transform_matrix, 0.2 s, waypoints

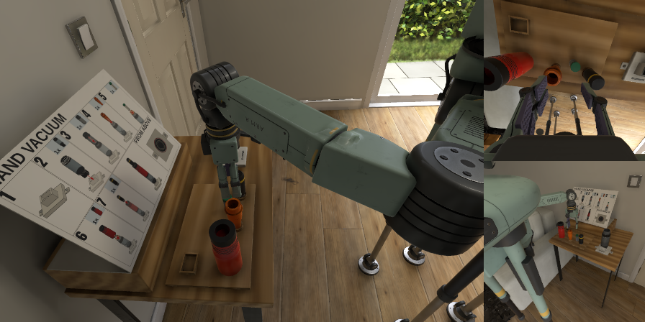R 716 -86 164, 0 -1 -100, -13 -99 1, 60. Base. Camera 742 353 618, -10 -74 -67, -98 20 -8
matrix: 0.991 -0.133 0.004 0.716 -0.133 -0.991 -0.008 -0.086 0.005 0.007 -1.000 0.164; gripper: 0.060
base: 0.000 0.000 0.000

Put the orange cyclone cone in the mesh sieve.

matrix: 0.990 -0.141 0.001 0.719 -0.141 -0.990 -0.001 -0.062 0.001 0.001 -1.000 0.150
